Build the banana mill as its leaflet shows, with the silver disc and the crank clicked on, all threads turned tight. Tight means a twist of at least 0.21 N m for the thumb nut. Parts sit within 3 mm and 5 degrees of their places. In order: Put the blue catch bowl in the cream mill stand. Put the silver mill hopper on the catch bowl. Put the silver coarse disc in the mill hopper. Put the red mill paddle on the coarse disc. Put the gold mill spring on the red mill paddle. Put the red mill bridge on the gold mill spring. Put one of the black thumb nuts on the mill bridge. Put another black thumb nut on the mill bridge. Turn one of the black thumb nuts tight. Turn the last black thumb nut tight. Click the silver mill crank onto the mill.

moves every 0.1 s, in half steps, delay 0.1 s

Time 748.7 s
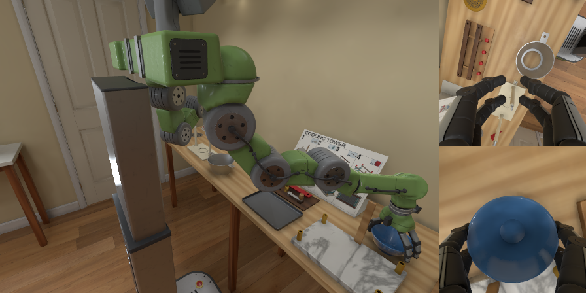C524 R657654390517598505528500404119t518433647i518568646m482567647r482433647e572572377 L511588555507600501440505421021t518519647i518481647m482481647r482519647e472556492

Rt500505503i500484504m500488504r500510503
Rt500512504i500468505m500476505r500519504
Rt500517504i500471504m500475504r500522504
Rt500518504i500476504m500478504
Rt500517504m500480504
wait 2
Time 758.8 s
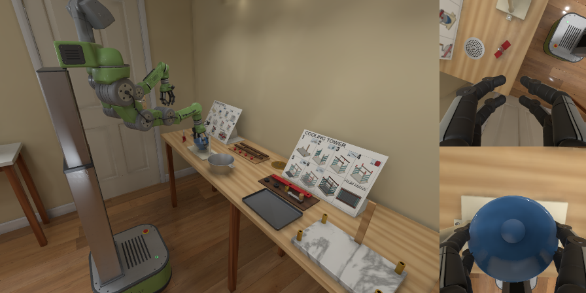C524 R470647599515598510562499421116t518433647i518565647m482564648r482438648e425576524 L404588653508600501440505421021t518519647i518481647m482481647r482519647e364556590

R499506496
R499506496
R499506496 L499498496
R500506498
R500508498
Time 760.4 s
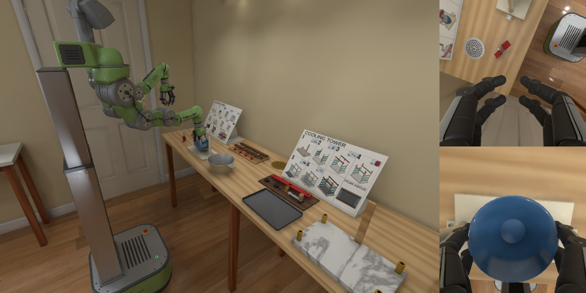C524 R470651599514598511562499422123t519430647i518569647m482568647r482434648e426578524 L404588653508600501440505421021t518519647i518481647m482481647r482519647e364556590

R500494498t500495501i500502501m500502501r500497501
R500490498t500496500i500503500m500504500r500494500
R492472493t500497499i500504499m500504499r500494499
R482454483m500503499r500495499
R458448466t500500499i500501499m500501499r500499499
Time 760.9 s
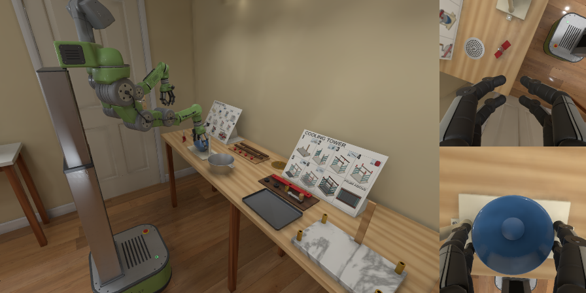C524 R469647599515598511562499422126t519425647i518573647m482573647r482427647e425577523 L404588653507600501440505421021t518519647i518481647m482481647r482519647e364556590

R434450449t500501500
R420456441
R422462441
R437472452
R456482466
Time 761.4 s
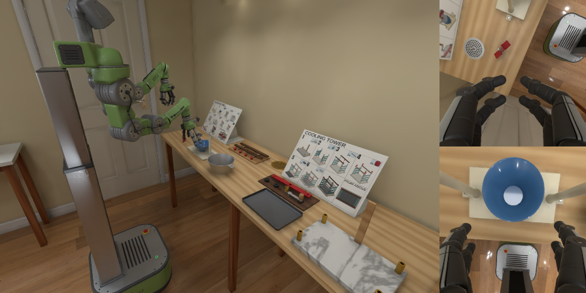C524 R452635585515598512562500422126t519426647i518574646m482574646r482426647e414583508 L403588653508600501440505421021t518519647i518481647m482481647r482519647e364556590

R478492482
R492498493
hold
hold
hold
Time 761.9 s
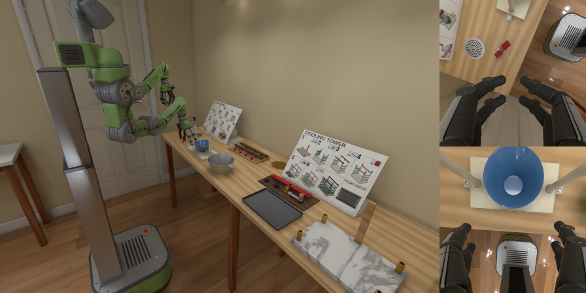C524 R448634583515598511562499422126t519426647i518574646m482574646r482426647e411584504 L404588653507600501440505421021t518519647i518481647m482481647r482519647e365556590

hold
B498497500
B492489500
B484477500
B477466500
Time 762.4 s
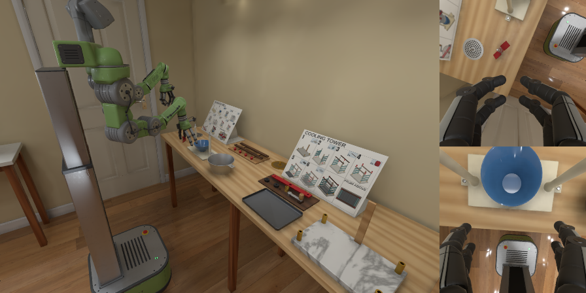C524 R448634580514598510562499422126t519426647i518574646m482574646r482426647e410583502 L403589651508600500440505420021t518519647i518481647m482481647r482519647e364556588

B471457500
B467452500
B466450500
B468452500
B471458500
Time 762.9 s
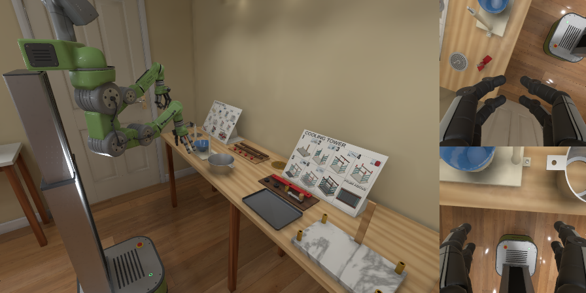C524 R447633548515598511562500422126t519426647i518574646m482574646r482426647e410584474 L403587618508600501439506421021t518519647i518481647m482481647r482519647e364556560

B476466500
B484476500
B492487500
hold
hold
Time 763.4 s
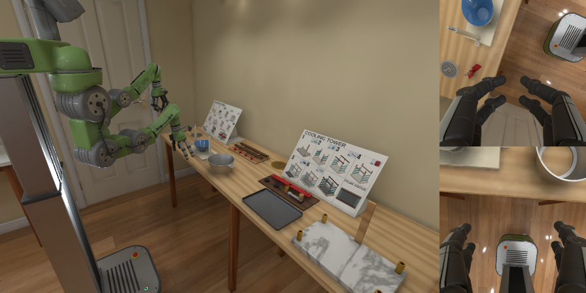C524 R447633531514598511562500422126t519426647i518574646m482574646r482426647e410583455 L403587601507600501440506421021t518519647i518481647m482481647r482519647e364556541

hold
hold
hold
hold
hold
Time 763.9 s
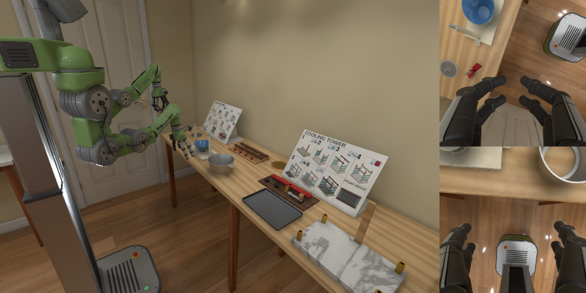C524 R447633533515598511562499422126t519426647i518574646m482574646r482426647e409583455 L402588603508600501440505421021t518519647i518481647m482481647r482519647e363556540

hold
hold
Rt500501500i500499500m500499500
R503498497502498498500t500506500i500493500m500493500r500506500 Lt500502500i500498500m500498500r500502500
R507496496501496496500t500512500i500488500m500488500r500512500
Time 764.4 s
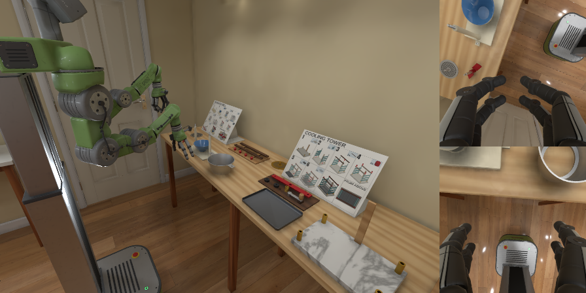C524 R447634533515598511563499422126t519427647i518573646m482573647r482426647e410583455 L402588603508600501440505421022t518519647i518481647m482481647r482519647e363556540

R510496498501494496500t500512500i500488500m500488500r500511500
R512498499501494496500t500509500i500488500m500489500r500511500
R515498501503492493500t500506500i500488500m500489500r500511500
R519498502502490491500t500505500i500488500m500488500r500511500
R521496502502490491500t500505500i500488500m500488500r500511500
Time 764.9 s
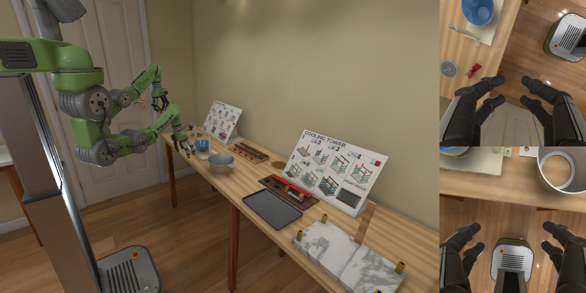C524 R450633534519597513567497426096t519442647i518554647m482555647r482444647e410584454 L403588603508600501440505421025t518521647i518479647m482479647r482521647e363556540

R521496502502488491500t500507500i500488500m500488500r500511500
R521496502502488489500t500508500i500488500m500488500r500511500
R523496501504488489500t500509500i500488500m500488500r500511500
R523496501504488489500t500509500i500488500m500488500r500511500 L499498496
R523496501502488491500t500509500i500488500m500488500r500512500
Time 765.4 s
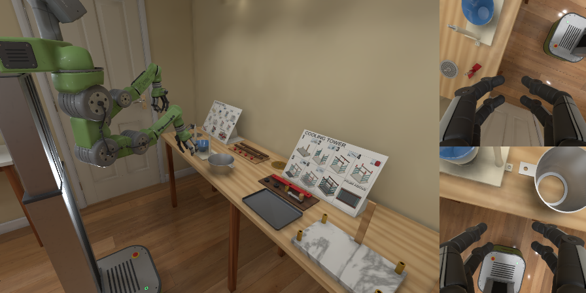C524 R457632535526595518575492434067t519453647i518537647m482537647r482460647e410585454 L402588603508600501440505421025t518521647i518479647m482479647r482521647e363556540

R521496504502488491500t500509500i500488500m500488500r500512500
R523496503504488489500t500511500i500488500m500488500r500513500
R523498501504488489500t500512500i500495500m500495500r500512500
R523496501502488489500t500512500i500495500m500494500r500506500
R523496501502488489500t500513500i500497500r500505500
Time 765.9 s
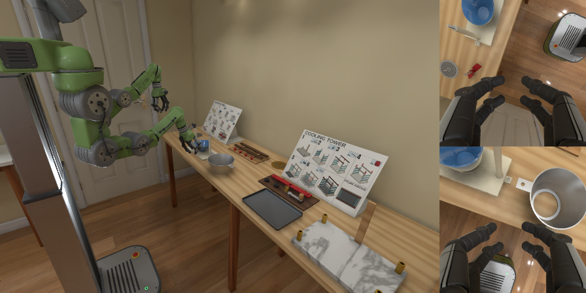C524 R463632537532592523581486443037t518469647i518522647m482523647r482478647e411586453 L402588603508600501440505421025t518521647i518479647m482479647r482521647e363556540

R521496502504488491500t500503499i500494499m500494499r500506498
R521498502504488491500t500507498i500487496m500487496r500513496
R523496501504488489500t500501500i500499500m500499500r500501500
R523496501502488489500t500508498i500494498m500494498r500506498
R523498501502488489500t500500501i500506502m500506502r500494502
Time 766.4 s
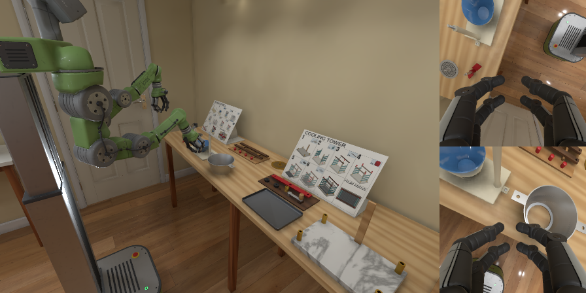C524 R470631538537588529585480452018t518479646i518514645m482514645r482486645e412587451 L402588603508600501440505421025t518521647i518479647m482479647r482521647e363556540

R523498501504488489500t500501500
R523496501504488491500t500499501
R523496501502488491500
R523496503502488489500
R523496503504488489500
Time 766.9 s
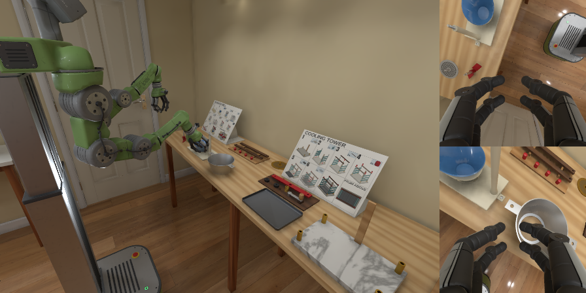C524 R476631539541584535588473461021t518481646i518518647m482519647r482482647e413589450 L402588603508600501440505421025t518521647i518479647m482479647r482521647e363556540

R523496501504488489500
R520502500502490491500
R518508500502490491500
R515518501503492493500
R510528500501494496500
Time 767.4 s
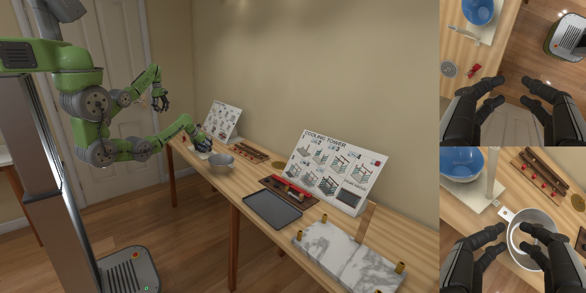C524 R482632541545579541589466470021t518481646i518519647m482519647r482481647e414590449 L402588603508600501440505421025t518521647i518479647m482479647r482521647e363556540

R504526499
R499522496
R499516496
R499512496
R500504498
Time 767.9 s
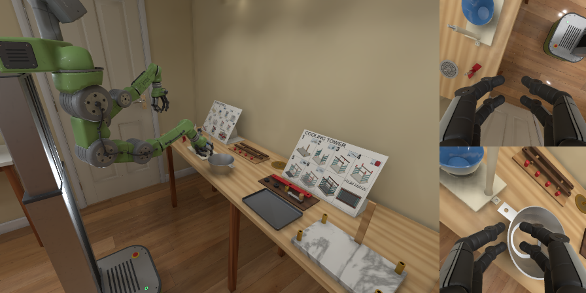C524 R483638541545579542589465471021t518481646i518519647m482519647r482481647e414593449 L402588603508600501440505421025t518521647i518479647m482479647r482521647e363556540

hold
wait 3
L499498494
hold
hold
hold
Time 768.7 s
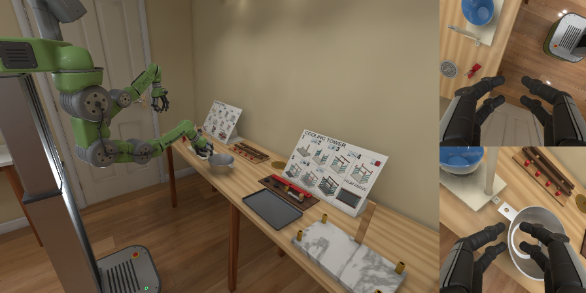C524 R483639541545579542589465471021t518481646i518519647m482519647r482481647e414593449 L402588603508600501440505421025t518521647i518479647m482479647r482521647e363556540

R501520494
R504538491502500500500
R506544491
R507538492
R507530492
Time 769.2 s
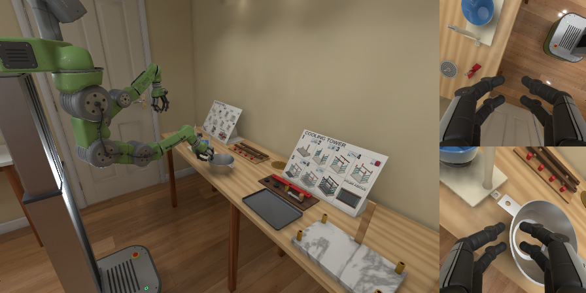C524 R484646540545578543589465471021t518481646i518519647m482519647r482481647e414595448 L402588603508600501440505421025t518521647i518479647m482479647r482521647e363556540

R505522495
R505518495
R505518495
R503510497
R502502498
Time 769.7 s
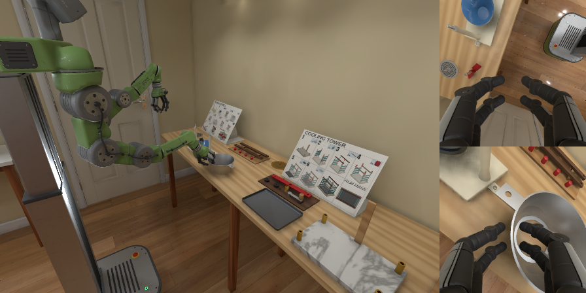C524 R486653539545578543589465471021t518481646i518519647m482519647r482481647e415597448 L402588603508600501440505421025t518521647i518479647m482479647r482521647e363556540

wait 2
Rt500502500i500497500m500497500r500503500
Rt500504500i500495500m500495500r500505500
Rt500504500i500495500m500495500r500505500
Rt500504500i500495500m500495500r500505500
Rt500504500i500495500m500495500r500505500
